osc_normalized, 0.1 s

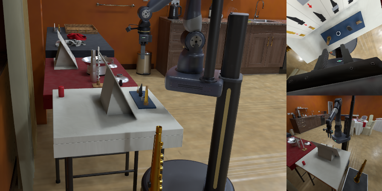R 303 120 272, 0 0 -100, 31 -95 0, 36. Base. Camera -177 1748 638, 26 -91 -33, -96 -29 5

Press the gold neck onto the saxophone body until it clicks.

[-0.060, 0.044, -0.122, -0.008, -0.001, 0.063, 0.35, 0.000, 0.000, 0.000]
